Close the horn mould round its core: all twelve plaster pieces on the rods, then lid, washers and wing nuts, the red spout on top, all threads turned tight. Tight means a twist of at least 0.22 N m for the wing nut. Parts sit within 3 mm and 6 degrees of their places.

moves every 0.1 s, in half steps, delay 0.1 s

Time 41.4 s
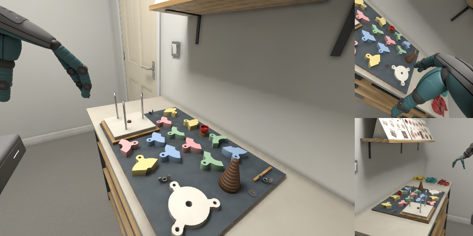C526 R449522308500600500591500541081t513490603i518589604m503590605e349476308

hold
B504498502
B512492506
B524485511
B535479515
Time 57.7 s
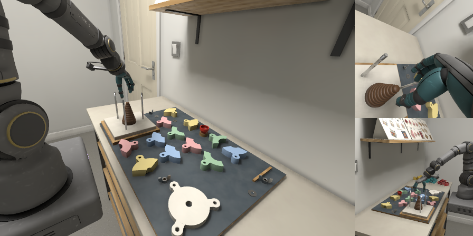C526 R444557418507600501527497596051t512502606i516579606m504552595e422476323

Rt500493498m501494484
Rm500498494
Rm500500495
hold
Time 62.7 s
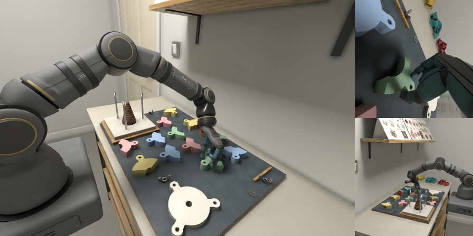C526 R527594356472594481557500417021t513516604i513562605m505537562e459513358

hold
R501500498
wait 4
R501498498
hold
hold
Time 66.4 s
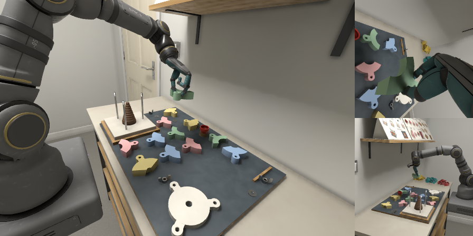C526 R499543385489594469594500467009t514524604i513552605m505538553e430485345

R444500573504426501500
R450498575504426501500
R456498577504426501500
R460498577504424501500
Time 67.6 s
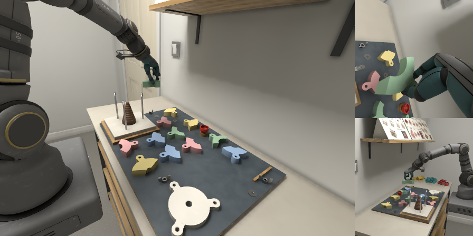C526 R475544425526596487544500590009t514524604i513552605m505538553e426479335

R465510514501426503500
R462512505500426504500t503530486
R460512498500424504500
R458512493500426504500
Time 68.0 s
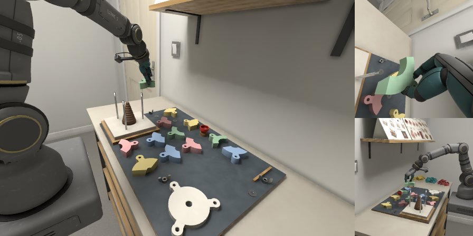C526 R467547429528596500497501600009t514524604i513552605m505538553e430479333

R457514488500430504500
R462516488500442504500
R472516489500456504500
R484514492499474504500
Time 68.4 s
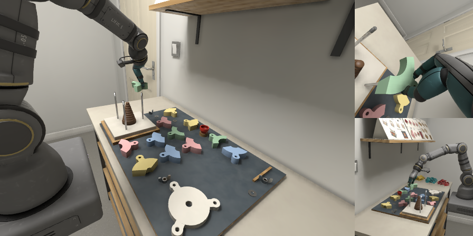C526 R459549428524596512454500589008t514524604i513552605m505538553e433479331

R493512495499486504500
hold
hold
hold
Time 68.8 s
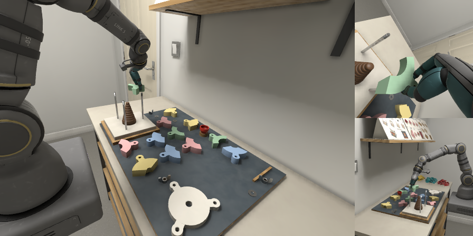C526 R457552427521597514444500583008t514524604i513552605m505538553e435480332

R501502496500498500500
R501506496
R501514498501496498500
R501524498501496498500
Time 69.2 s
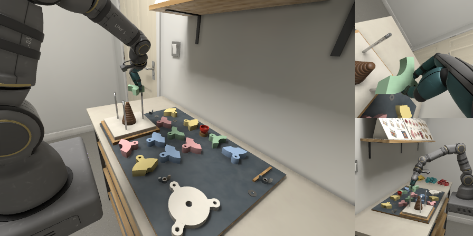C526 R457553427521597515443500582008t514524604i513552605m505538553e435480332

R501542498
R503560499500498500500
R503578499
R503590499
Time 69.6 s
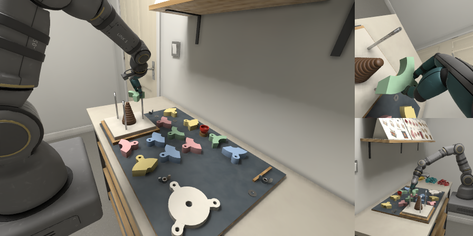C526 R457561427521597515441500581008t514524604i513552605m505538553e438481334

R501596498
R501592498e535528531
R501582498t502530486
R501568498
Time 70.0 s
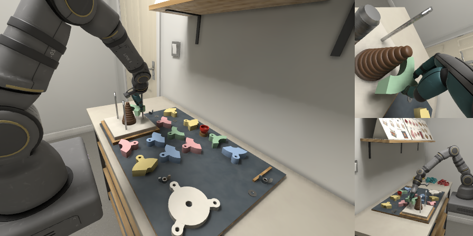C526 R457579427521597515441500581008t514524604i513552605m505538553e445486339

R501548498
R503528499
R503512499
hold
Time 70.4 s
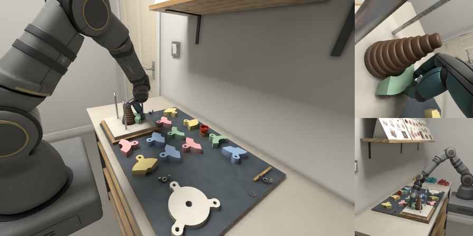C526 R457587427521597515441500581008t513524604i513552605m505538553e450490343

hold
hold
R500498500500504500500
R500496500500508500500
R500498500
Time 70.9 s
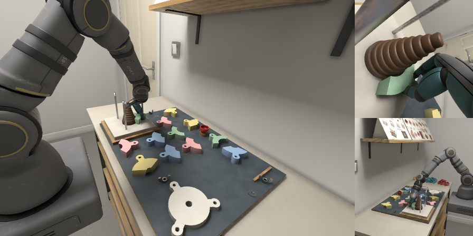C526 R457588427521597515441500581008t513524604i513552605m505538553e450491343

R503500499
hold
hold
R503500499t501523491i504478490
R503502499t500508498i501492498
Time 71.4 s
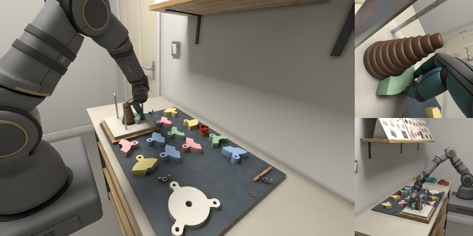C526 R457588427522597515444500583008t513524604i513552605m505538553e450490343

R501500498t500499500i499500500
R500496500t500499500i499501500
R502488501t500498500i500501500
R502474501t500498500i500502500
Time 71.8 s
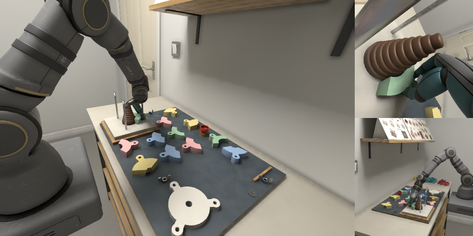C526 R457588427522597515444500583012t513522604i513554606m505538553e450490342

R501452498t500495500i500505500m500500501
R501432498t500494500i500507500m500501503
R501412498t500496500m500500504
R503400499m500500505
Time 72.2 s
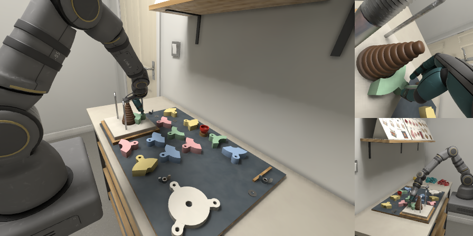C526 R457580427522596515444500583018t513518604i513559606m505538554e445487340

R503392499m500500505
R503392499m500499503
R507398498499504502500m500500502
R514410497496512505500
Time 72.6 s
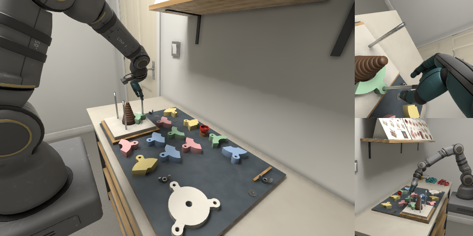C526 R457561427522596515444500583021t513516604i513562606m505538560e437481334

R533432493495524509500m500500501
R548454491492538514500
R568478483493552519500m500500501
R581498477493562523500m500500501
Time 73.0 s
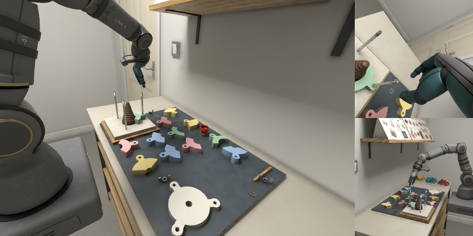C526 R460548426520597510452500588022t513516604i513562606m505538561e434480332

R592510471495568526500
R596518466496568528500m500499501
R601526459500568528500
R607534455503570527500
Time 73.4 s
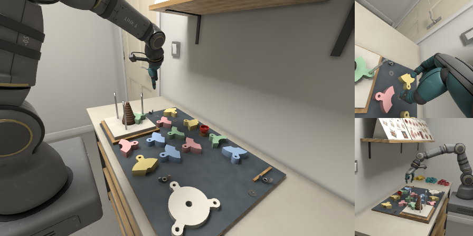C526 R477548421504600500495500600021t513516604i513562606m505537562e437480332

R614542453505568526500
R623548453508566524500
R628558450511562521500
R631566449513558518500
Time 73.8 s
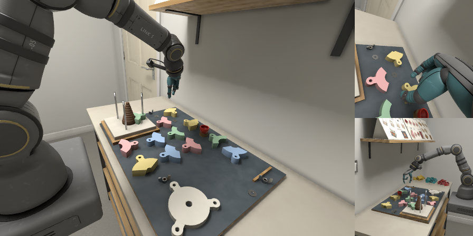C526 R497556412487599505538500592021t513516604i513562606m505536562e443483333

R631572449511550515500
R630576451510542512500
R627580452507534509500
R618580455507526505500e576570509
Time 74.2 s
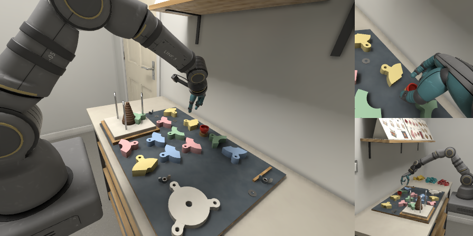C526 R521568404480596517567501574021t513516604i513562606m505536562e456491335

R598574462506518502500
R575566473506512502500
R547548484
R524532492
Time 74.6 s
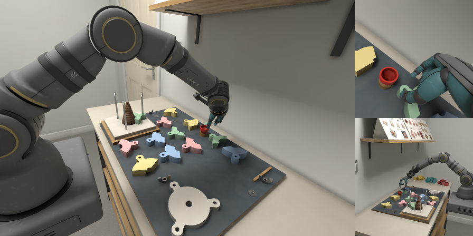C526 R540582396479595524576501564021t513516604i513562606m505536562e468503336

hold
R503504499
hold
hold
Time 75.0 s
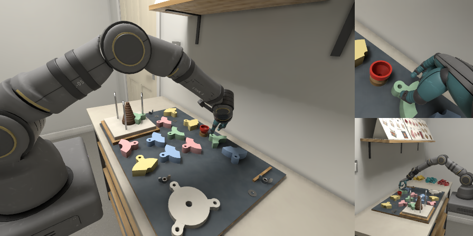C526 R543587395479595524577500564021t513516604i513562606m505536562e471507336

R500508500
R498516499
R498528499
R497534501
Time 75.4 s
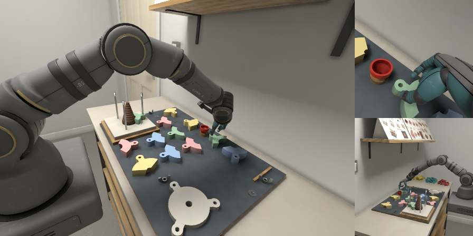C526 R543589395479595524577500564021t513516604i513562606m505536562e472508336

R499534502
R498526499
R500514500
hold
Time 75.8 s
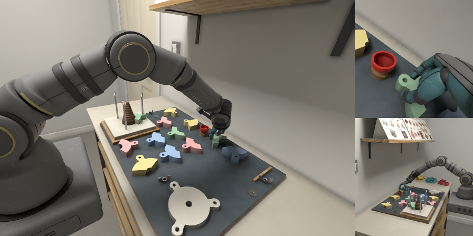C526 R543594396479595524577500564021t513516604i513562606m505536562e473510336

R500500500
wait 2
R501500498t500504500i500494499
R501502498
Rt500504500i500495500
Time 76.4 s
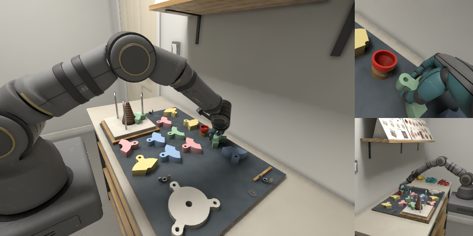C526 R543595396479595524577500564021t513516604i513562606m505536562e474511336

Rt500504500i500496500
Ri500496500
R498500499t500504500i500495500
Rt500504500i500501500
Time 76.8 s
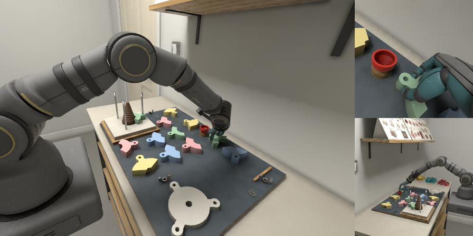C526 R543595396479595524577500564012t513521604i513556605m505536562e474511336

Rt500504500
Rt501509497i502488496m500500499
R502498501t502520493i504475491m500500497
R502490501t503528487i506468484
